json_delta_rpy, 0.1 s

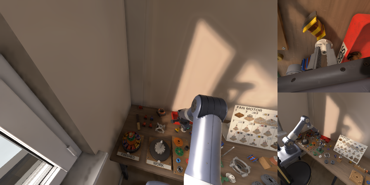R 596 -53 27, 16 -26 -95, 86 52 1, 16. Base. Camera 25 180 764, 77 24 -59, 30 -95 0

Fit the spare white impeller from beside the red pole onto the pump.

{"arm": {"grip": 0.25}}
